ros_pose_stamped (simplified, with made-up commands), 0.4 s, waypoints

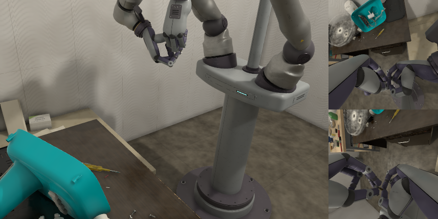R 461 38 1000, -68 74 -4, 40 33 -85, 0, tips 18 42 113, 24 57 114, 5 32 81, -11 28 71. L 492 38 1032, -53 -23 -81, -70 -42 58, 2, tips 17 -42 138, 23 -62 138, 6 -60 138, -11 -31 88. Camera 1171 747 1340, -58 -65 -49, -76 65 5
right_pose: {position: {x: 0.4611, y: 0.0382, z: 1.0000}, orientation: {x: -0.575, y: -0.433, z: 0.068, w: 0.690}}
right_gripper: {position: 0.0000}
right_thumb: {thumb_x: 0.0176, thumb_y: 0.0418, thumb_z: 0.1127}
right_index: {index_x: 0.0236, index_y: 0.0571, index_z: 0.1140}
right_middle: {middle_x: 0.0055, middle_y: 0.0323, middle_z: 0.0808}
right_ring: {ring_x: -0.0110, ring_y: 0.0281, ring_z: 0.0709}
left_pose: {position: {x: 0.4920, y: 0.0382, z: 1.0318}, orientation: {x: 0.823, y: -0.480, z: -0.180, w: 0.245}}
left_gripper: {position: 0.0025}
left_thumb: {thumb_x: 0.0167, thumb_y: -0.0420, thumb_z: 0.1380}
left_index: {index_x: 0.0233, index_y: -0.0615, index_z: 0.1384}
left_middle: {middle_x: 0.0055, middle_y: -0.0604, middle_z: 0.1383}
left_ring: {ring_x: -0.0109, ring_y: -0.0305, ring_z: 0.0879}

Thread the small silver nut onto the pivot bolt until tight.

right_pose: {position: {x: 0.4609, y: 0.0386, z: 0.9999}, orientation: {x: -0.575, y: -0.433, z: 0.068, w: 0.690}}
right_thumb: {thumb_x: 0.0180, thumb_y: 0.0450, thumb_z: 0.1106}
right_index: {index_x: 0.0236, index_y: 0.0554, index_z: 0.1137}
right_middle: {middle_x: 0.0055, middle_y: 0.0323, middle_z: 0.0788}
right_ring: {ring_x: -0.0110, ring_y: 0.0281, ring_z: 0.0707}
left_pose: {position: {x: 0.4918, y: 0.0384, z: 1.0313}, orientation: {x: 0.663, y: -0.683, z: -0.107, w: 0.286}}
left_gripper: {position: 0.0000}
left_thumb: {thumb_x: 0.0167, thumb_y: -0.0508, thumb_z: 0.1340}
left_index: {index_x: 0.0233, index_y: -0.0578, index_z: 0.1368}
left_middle: {middle_x: 0.0055, middle_y: -0.0581, middle_z: 0.1365}
left_ring: {ring_x: -0.0109, ring_y: -0.0290, ring_z: 0.0834}
